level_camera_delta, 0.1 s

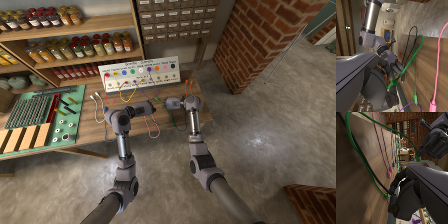R -6 675 415, -36 67 65, -92 -16 -34, 0, tips 13 39 108, 21 52 110, 5 44 67, -11 40 59, -27 38 54. L -112 592 340, 13 66 74, -99 13 6, 4, tips 16 -31 109, 22 -55 109, 5 -45 63, -12 -43 56, -28 -41 50. Base. Head 0 63. Camera 1538, 0 89 45, 100 0 0

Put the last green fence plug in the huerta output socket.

R482502484500483500500t504512494i499488492m500500497r500501497l500501498 L500500500500500500496t502490495i499508496m500500500r500500499l500500500 B500500500
